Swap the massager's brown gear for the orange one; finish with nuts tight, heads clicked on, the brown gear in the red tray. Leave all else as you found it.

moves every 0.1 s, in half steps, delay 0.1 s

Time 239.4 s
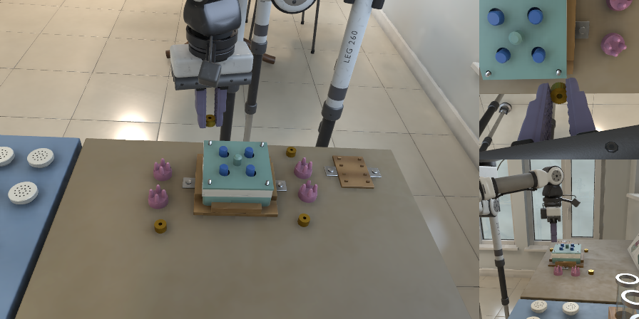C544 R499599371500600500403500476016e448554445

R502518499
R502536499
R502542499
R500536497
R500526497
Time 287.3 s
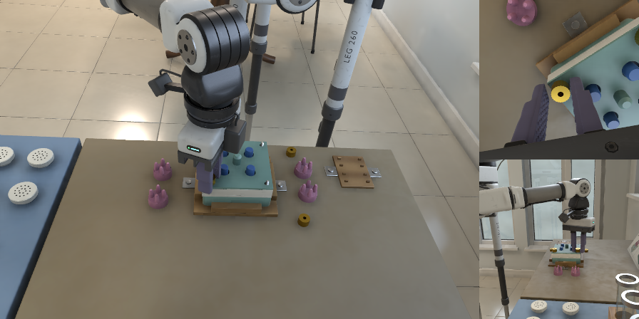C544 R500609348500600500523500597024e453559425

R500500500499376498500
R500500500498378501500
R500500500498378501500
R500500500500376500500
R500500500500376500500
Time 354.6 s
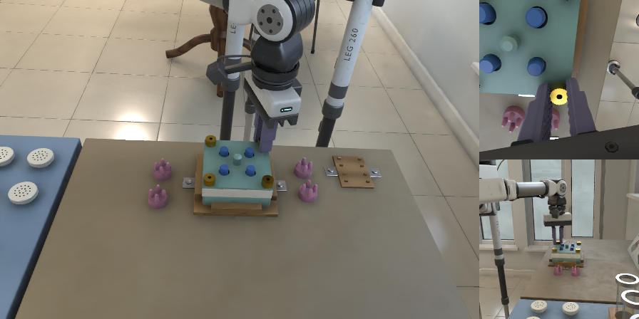C544 R522609372500600501479499598017e453551430

R503498497499624498500
R502498496500624500500
R503498495500624500500
R503500495500624500500
R503500495497624500500e508472504
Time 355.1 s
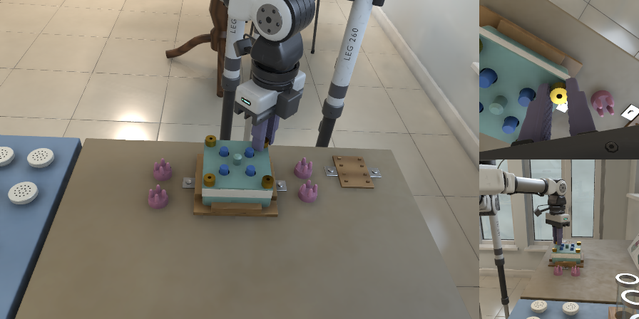C544 R522609372500600501578499563016e454542432

R503500495498624501500e500498500
R502500496500624500500
R502500496499622498500e498504501
R502500496499622498500e500506497
R500500494500624500500e497506497
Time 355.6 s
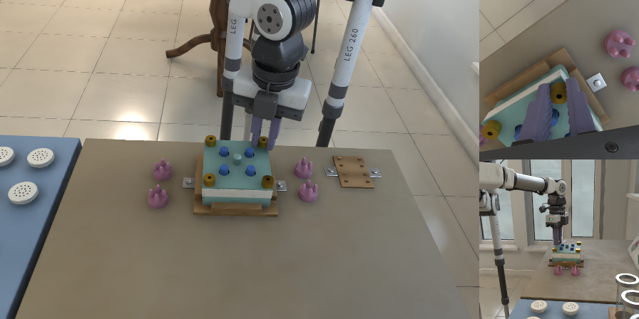C544 R522609372500600500591500459016e455538432

R500500494500624500500e499506496
R500500494500624500500
R502500496500618500510e507478502
R502500496500586500508
R500500497499550498500
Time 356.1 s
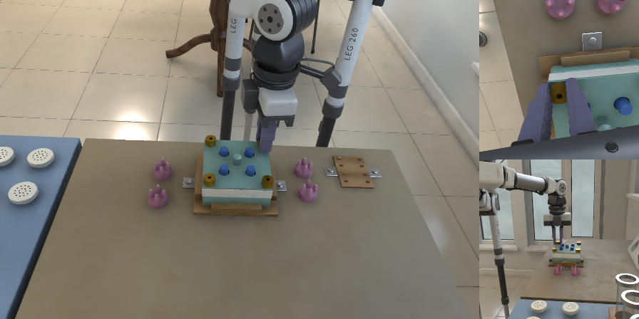C544 R522609372500600500505500400016e456536432

R500500497499522498500
hold
hold
hold
hold
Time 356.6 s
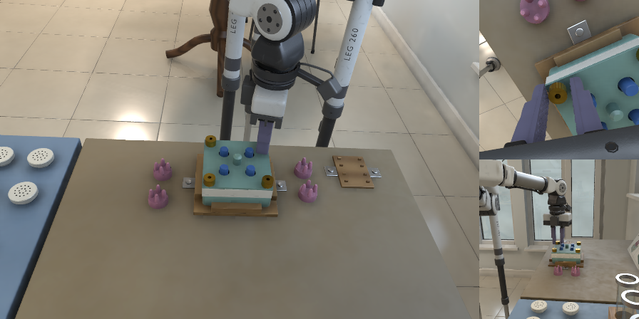C544 R522609372500600500482500402024e457534433

hold
R500500500498450501500
R500500500498402501500
R500500500500378500500
R500500500500376500500
R500500500498376501500
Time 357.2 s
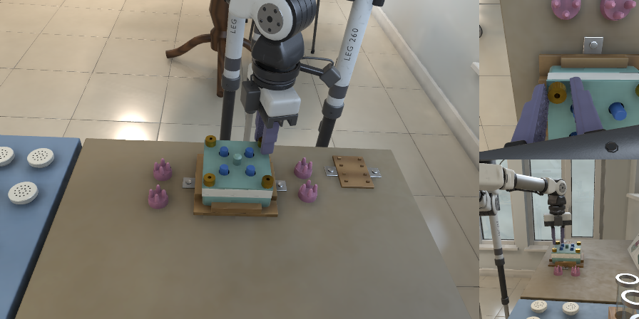C544 R522609371500600500536500407024e455539432

R500500500498376501500
R500500500500376500500e491544492
R500502500500376500500
R500502500500378500500
R500500500499378498500
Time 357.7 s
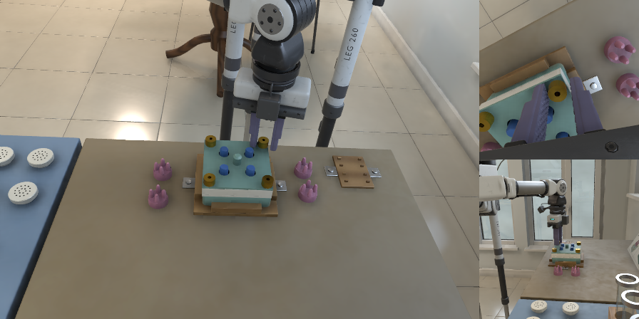C544 R522609371500600500600500491024e453550430

R500500500499376498500
R498500501498376501500
R500500500498376501500
R500500500500378500500
R500500500500378500500
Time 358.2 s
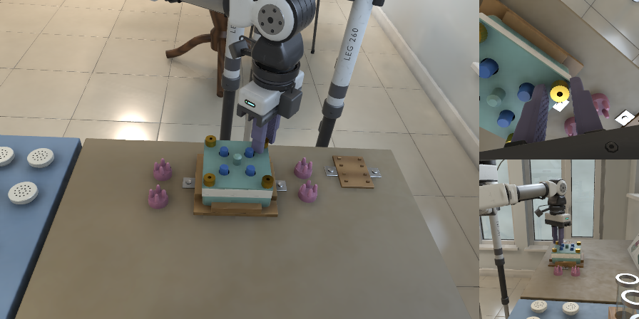C544 R522609372500600500562500579024e452557429

R500500500499376498500
R500500500499376498500
R500502500500376500500
R500500500498376501500e500492500
R500500500498376501500
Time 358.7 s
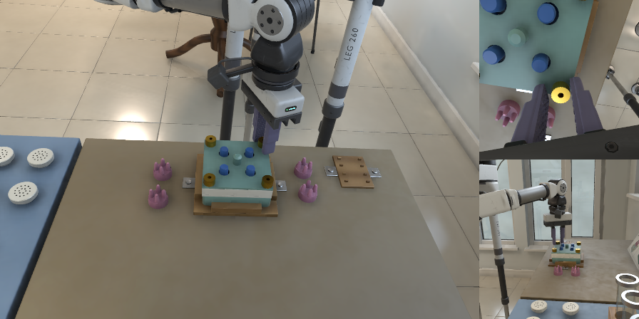C544 R522609371500600500448500585024e452563428

R498500501500378500500
R500500500500378500500
R500500500500376500500e498486504
R500500500499382498487e501478504
R500500500500414500500
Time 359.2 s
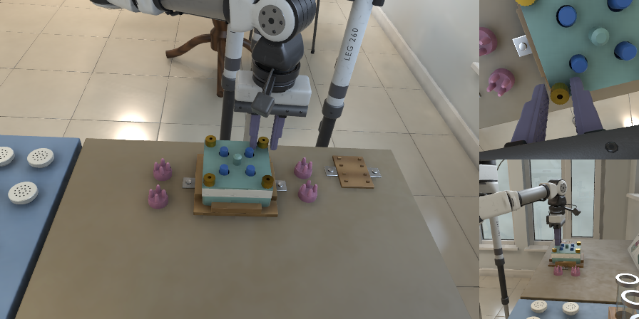C544 R522609371500600500400500492024e452563428

R500500500500450500500
R500500500500478500500
hold
hold
hold
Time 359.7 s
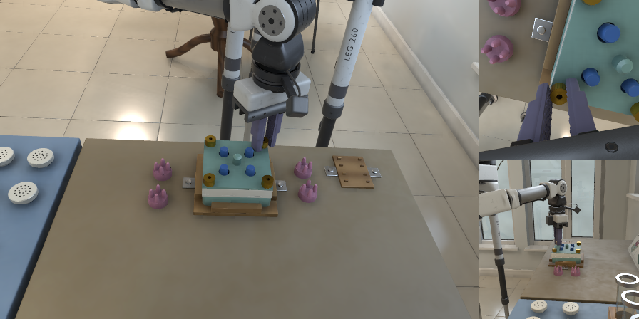C544 R522609372500600500413500450017e452562428

hold
R500500500500550500500
R500500500500598500500
R500500500500622500500
R502500499500622500500
R502500499501624502500
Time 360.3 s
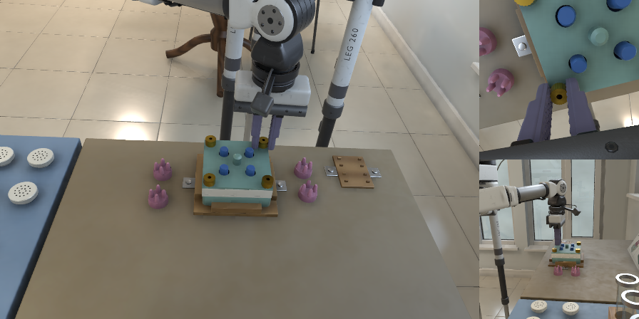C544 R522609372500600500401500514017e452558429

R502500499502624499500
R502500499502624499500
R502498499500624500500
R503498497500624500500
R503498497500624500500
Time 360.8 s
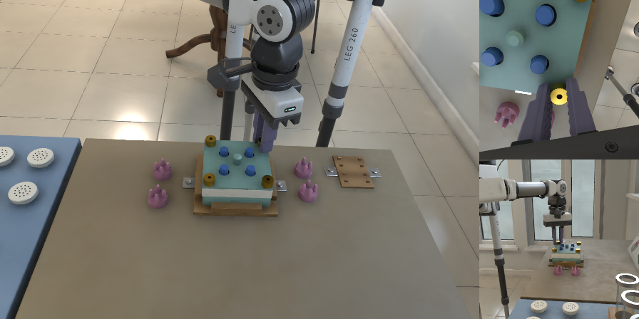C544 R521609372500600501458499591017e453550430

R503498497499624498500
R503498497499622498500
R503498495500622500500
R503498495500624500500
R503500495500624500500e506482500
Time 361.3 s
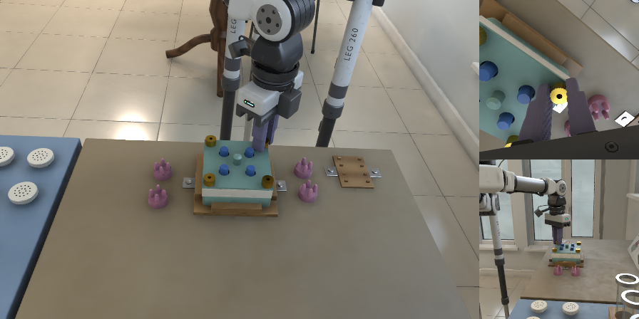C544 R522609372500600501570499571016e454541432

R503500495497624500500e500506497
R503500495497624500500
R503500495499624498500e499506498
R502500493500622500500e497502500
R500500494500622500500e502498499
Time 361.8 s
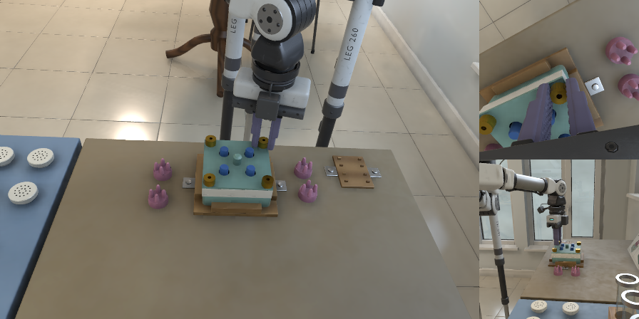C544 R522609372500600500595500468016e455538432

R500500494500624500500e499504498
R500500494500624500500e500498500
R500500494500624500500e497508497
R500500494498618501510e497508497
R500500497498586501508
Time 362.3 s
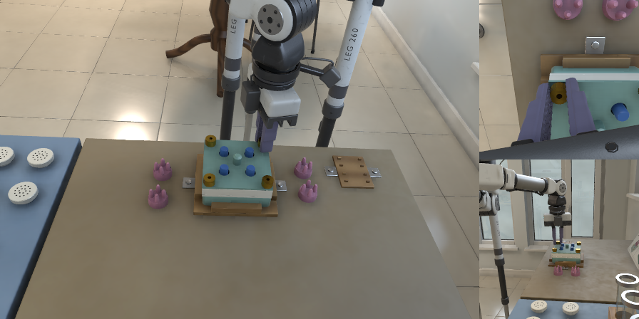C544 R522609372500600501515501401016e455538432

R500500497499550498500
R500500497500522500500
hold
hold
hold
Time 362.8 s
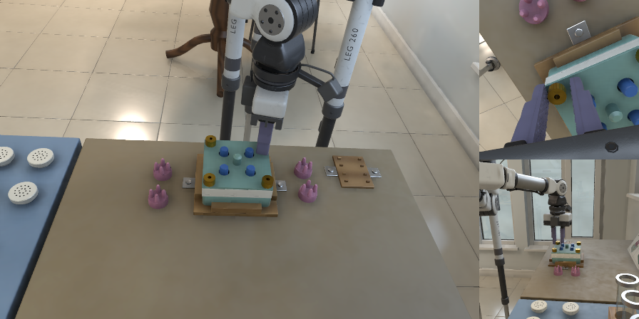C544 R522609371499600500482500402024e456538432

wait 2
R500500500499450498500
R500500500499402498500
R500500500500378500500
R500500500498376501500
R500500500498376501500
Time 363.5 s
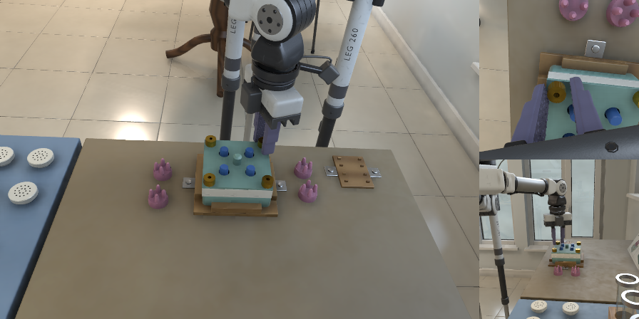C544 R522609371500600500547500411024e454542431

R498500501500376500500
R500502500500376500500e494540492
R500502500500376500500
R501500502499376498500
R500500500499376498500
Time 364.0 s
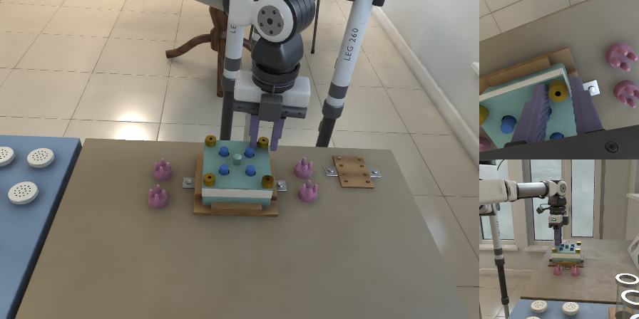C544 R522609371500600500600500502024e452552430

R500500500498376501500
R500500500498376501500
R500500500500376500500
R500500500500376500500
R500500500499376498500
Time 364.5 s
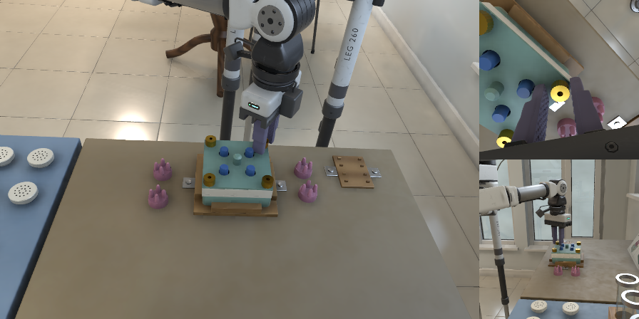C544 R522609371500600500542500591024e452558429

R500500500499376498500e500532494
R500502500500378500500e499510498
R500500500498378501500e500484503
R498500501498376501500
R500500500500376500500
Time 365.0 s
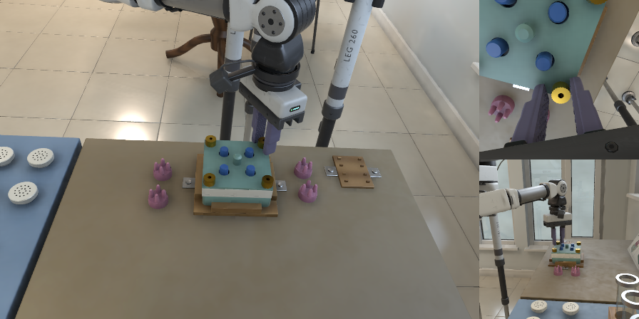C544 R522609371500600500438500579024e452562428

R502502499500376500500
R500500500500376500500e498490501
R500500500499376498500e500478506
R500500500499382498487
R500502500500414500500
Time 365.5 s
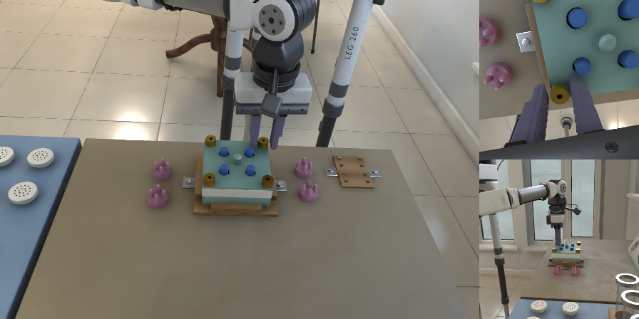C544 R522609371500600500402500480024e452561428

R500498500500450500500
R500500500500478500500
R500500500
hold
hold
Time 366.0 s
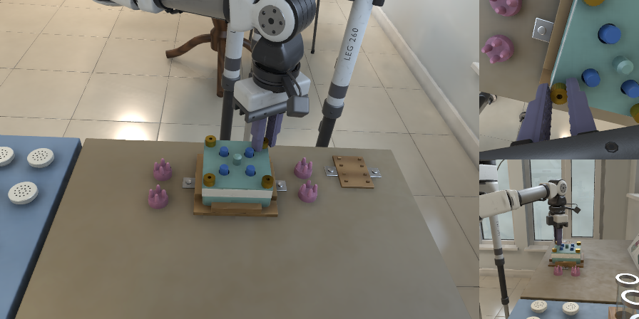C544 R522609371500600500414500449017e452563428

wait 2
R500500500500550500500
R500500500500598500500
R500500500501622502500
R500500500501624502500
R500500500500624500500
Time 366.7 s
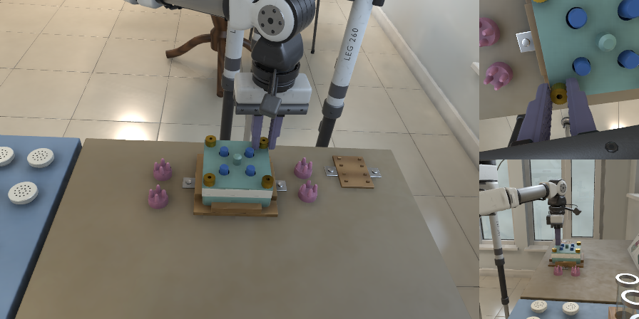C544 R522609371500600500400500502017e452559428

R503500500500624500500
R503500500502624499500e503480503
R503500500502622499500
R504500499502622499500
R503500497500624500500
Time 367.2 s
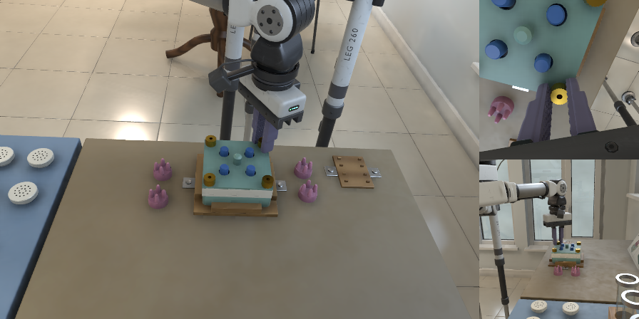C544 R521609372500600501457499590017e452553430

R503500497500624500500
R505500496499624498500
R505500496499624498500
R502500496500624500500
R502500496500624500500e508468504
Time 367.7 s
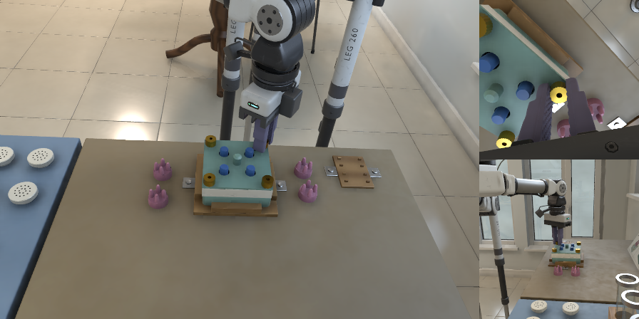C544 R522609372500600500562500579016e454543431

R502500496500624500500
R502500496500624500500e500496500
R502500496500624500500e500500500
R502500496500624500500e500502497
R502500496500624500500e500504497
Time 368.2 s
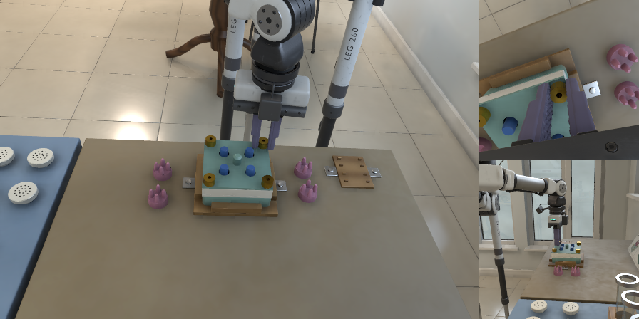C544 R522609372500600500598500480016e455539432

R502500496500624500500
R502500496500624500500e500504497
R502500496500624500500e500502497
R502500496500616500510
R502500496500586500508e507480499
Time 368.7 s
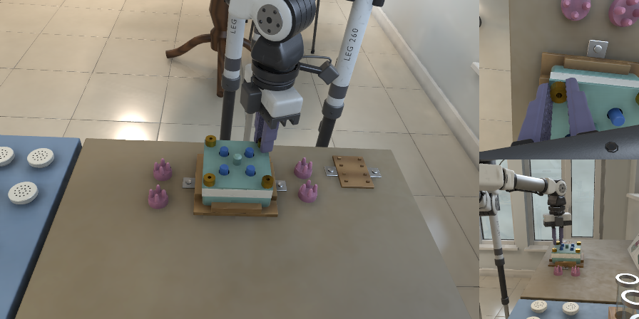C544 R522609372500600500526500403016e455538432

R502500496500550500500
R502500496500522500500
hold
hold
hold
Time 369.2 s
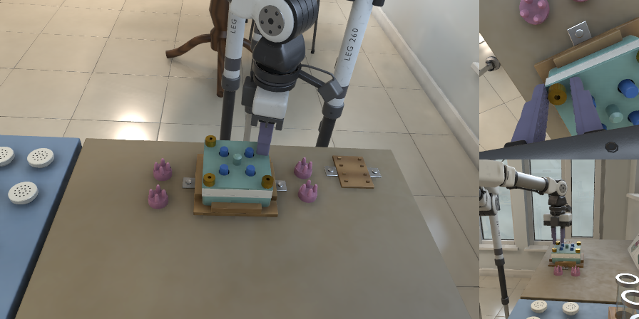C544 R522609371500600500482500402024e457535432

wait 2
R500500500499450498500
R500500500499402498500
R500500500498378501500
R500500500498376501500
R500500500500376500500
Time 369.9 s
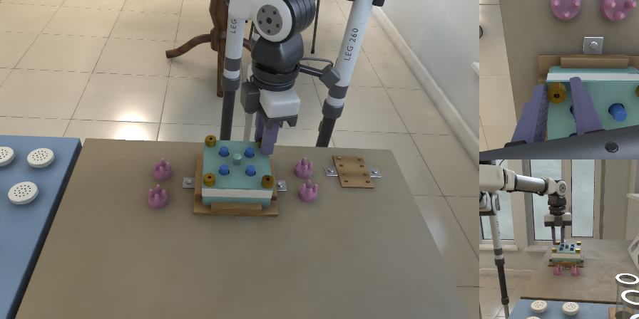C544 R522609371500600500537500407024e455540432

R498502501500376500500e489542496
R500500500498376501500
R500500500497376500500
R500500500500378500500
R500502500500378500500
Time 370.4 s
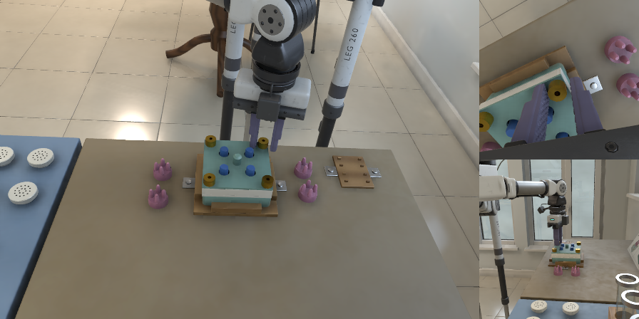C544 R522609371500600499600500492024e453549430

R500500500500376500500
R500500500500376500500
R500500500499376498500
R500502500499376498500e499536493
R500500500499376498500
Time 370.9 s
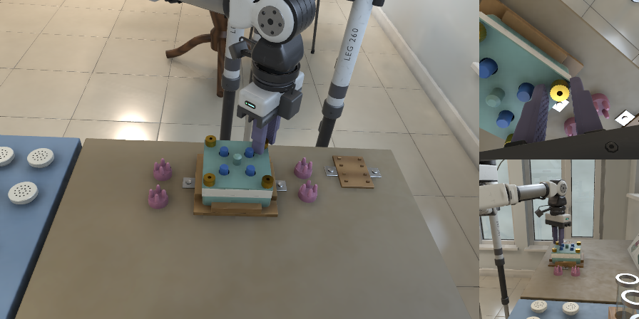C544 R522609371500600500552500585024e452557429

R500500500498378501500
R498500501498378501500
R500500500500376500500
R500500500500376500500e502494499
R500500500500376500500e498484504
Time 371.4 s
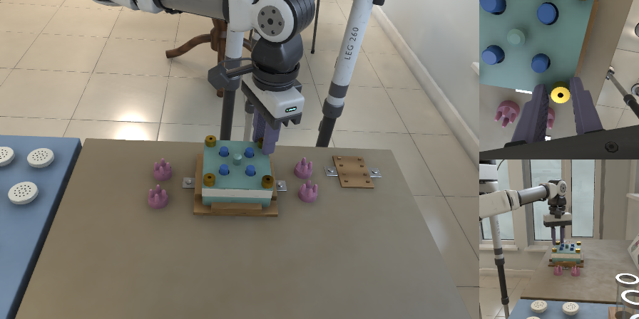C544 R522609372500600500448500585024e452563428

R500500500500376500500
R500500500499376498500
R500500500499376498500
R500500500497384500487e500482506
R500500500498414501500
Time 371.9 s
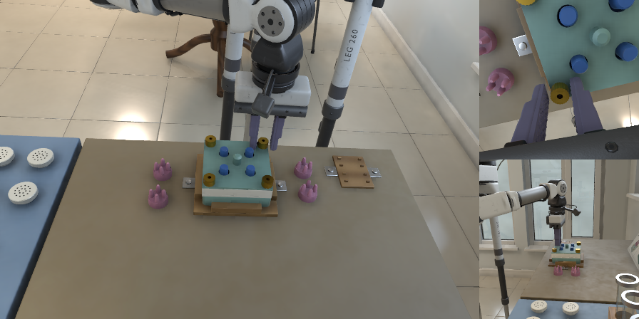C544 R522609372500600500400500491024e452565427

R500500500500450500500
R500502500500478500500
hold
hold
R500500500
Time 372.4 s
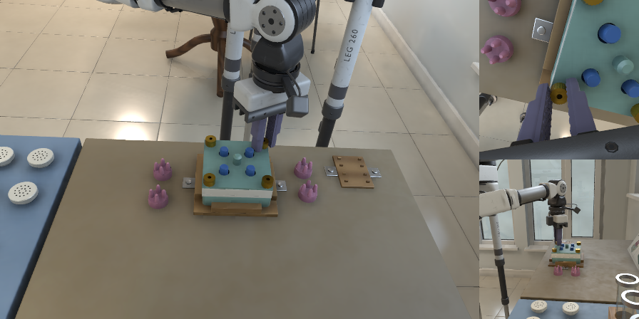C544 R522609372500600500414500450017e452562428

hold
hold
R500500500500546500500
R500500500500590500500
R500500500503612500500
R500500500503614500500
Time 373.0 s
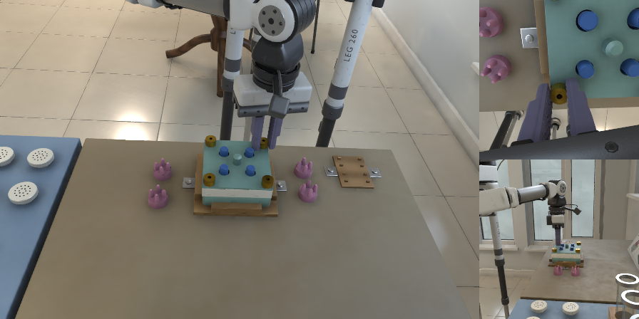C544 R522609371500600500401500488017e452560428

R500500500500614500500
R502500499500614500500
R502500499500614500500
R502500499500614500500
R503500497500614500500
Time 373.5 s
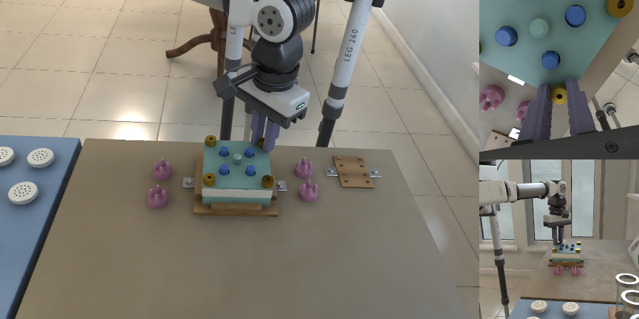C544 R522609372499600500438499579017e452553430

R503500497500614500500
R503500497499614498500
R502500496499614498500
R502500496500614500500e506474500
R502500496500614500500
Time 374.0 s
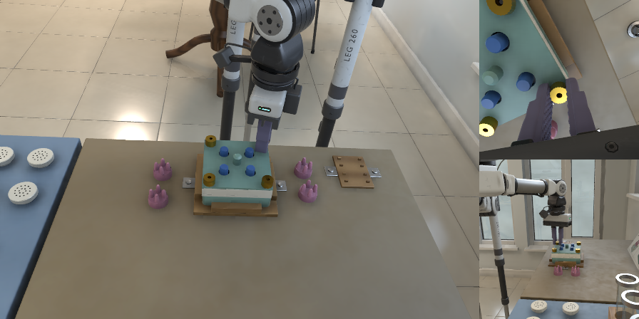C544 R522609372500600500534500594016e454544431

R502500496499614498500
R503500495499614498500
R502500496499614498500e503496500
R502500496500610500500e499504498
R502500496500586500500
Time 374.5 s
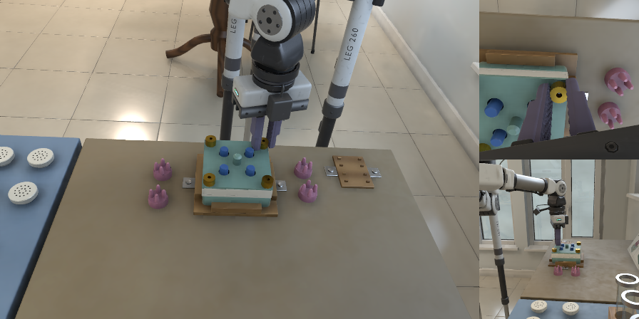C544 R522609372500600500598500521016e455538432

R500500500500474500500e500502500
hold
hold
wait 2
R500500500500500500510
R500500500500500500509
